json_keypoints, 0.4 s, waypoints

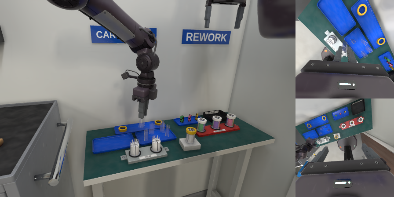R 443 30 496, 0 0 -100, 0 -100 0, 110. L 376 337 156, 5 8 -100, 86 -50 0, 17. Base. Camera -216 367 439, 94 -8 -34, -8 -100 2
{"right": {"points": [443.4, 30.0, 616.1, 443.2, 94.8, 496.0, 443.1, -35.2, 496.2]}, "left": {"points": [370.3, 327.6, 275.1, 392.0, 327.5, 155.6, 359.9, 346.1, 155.6]}, "base": [0.0, 0.0, 0.000]}

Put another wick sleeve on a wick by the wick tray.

{"right": {"points": [443.3, 30.1, 616.1, 443.0, 94.9, 496.0, 443.0, -35.1, 496.2]}, "left": {"points": [334.8, 326.8, 273.7, 352.5, 343.3, 154.9, 318.0, 344.2, 154.9]}}
